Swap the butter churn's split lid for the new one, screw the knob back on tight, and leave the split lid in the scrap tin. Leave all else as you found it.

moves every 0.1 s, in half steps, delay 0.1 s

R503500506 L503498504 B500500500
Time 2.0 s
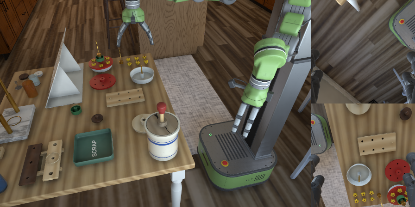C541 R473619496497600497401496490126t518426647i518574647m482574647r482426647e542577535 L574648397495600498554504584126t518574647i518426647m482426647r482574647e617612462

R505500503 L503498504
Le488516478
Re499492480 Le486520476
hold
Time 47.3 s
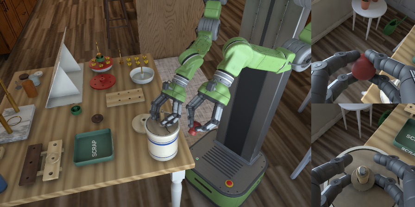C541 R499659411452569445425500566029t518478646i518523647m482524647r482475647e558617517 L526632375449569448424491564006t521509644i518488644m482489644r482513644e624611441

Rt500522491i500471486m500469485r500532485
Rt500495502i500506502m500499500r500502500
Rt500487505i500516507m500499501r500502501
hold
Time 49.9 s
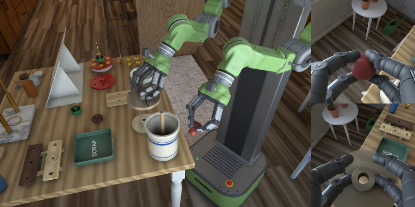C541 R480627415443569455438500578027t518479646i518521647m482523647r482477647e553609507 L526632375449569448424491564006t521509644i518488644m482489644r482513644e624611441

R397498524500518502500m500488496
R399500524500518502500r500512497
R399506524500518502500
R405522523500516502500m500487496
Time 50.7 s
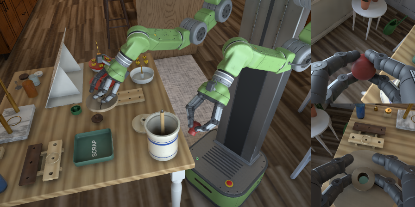C541 R440637423435569469457500590027t518479646i518521647m482523647r482477647e537609495 L526632375449569448424491564006t521509644i518488644m482489644r482513644e624611441

R479552508
R490528504
Rr500515495
hold
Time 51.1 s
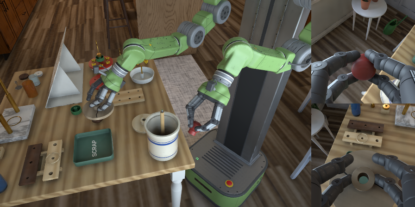C541 R435647425434569470459500591027t518479646i518521647m482523647r482477647e535612494 L526632375449569448424491564006t521509644i518488644m482489644r482513644e624611441

Rm500485496
Rr500515495
Rr500516495
R502494500m500484495 L502494502
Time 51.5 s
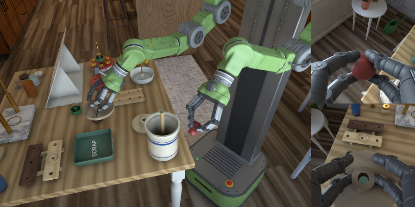C541 R436647425434568470459500591027t518479646i518521647m482523647r482477647e535613494 L526632375449569448424491564006t521509644i518488644m482489644r482513644e624611441

R502484500 L502482502e498486498
R502470502 L502470502e498472500
R502466502m500483495r500517495 L502468502e500466500
R502476502 L502478502e500476500
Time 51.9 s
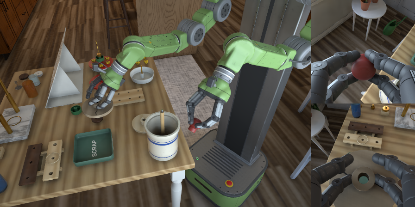C541 R436643424434568470458500591027t518479646i518521647m482523647r482477647e535610494 L526628375449569448424491564006t521509644i518488644m482489644r482513644e624609441

Rr500517494
hold
Rm500482494
R502496502
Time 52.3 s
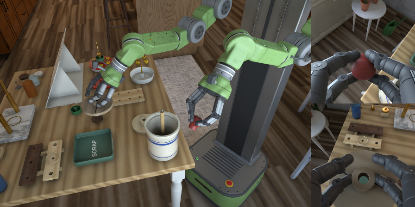C541 R436641424434568470459500591027t518479646i518521647m482523647r482477647e535607494 L526626375449569448424491564006t521509644i518488644m482489644r482513644e624605441

Rr500518494
hold
R502502502
R498524498m500481493
R495554493
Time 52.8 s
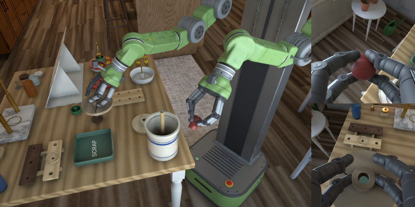C541 R436641424434568470459500591027t518479646i518521647m482523647r482477647e535607494 L526626375449569448424491564006t521509644i518488644m482489644r482513644e624605441

R492580487r500519493
R491596485m500481493
R489602486500500500500m500480493
R491598485
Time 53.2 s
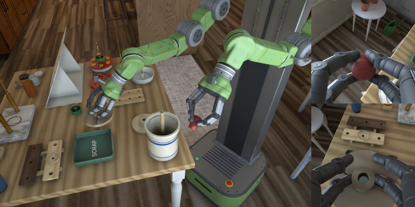C541 R434657422434569470459500591027t518479646i518521647m482523647r482477647e533611492 L526626375449569448424491564006t521509644i518488644m482489644r482513644e624606441

R494578487
R496556490
R497528496r500520493
Rm500479492
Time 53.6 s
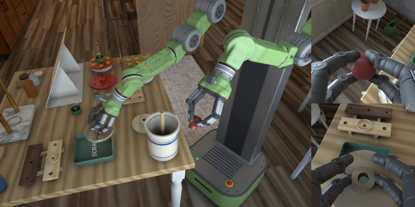C541 R431674419434569470459500591027t518479646i518521647m482523647r482477647e529614488 L526626375449569448424491564006t521509644i518488644m482489644r482513644e624605441

R502498502
Rr500520492
hold
Rr500521492
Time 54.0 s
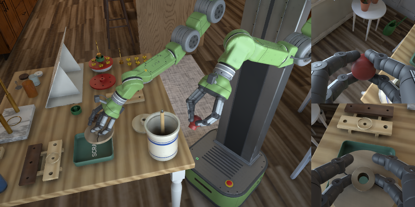C541 R431676419434569470459500591027t518479646i518521647m482523647r482477647e529614488 L526626375449569448424491564006t521509644i518488644m482489644r482513644e624605441

R493508497
R478528492m500478492
R465548486
R458560483
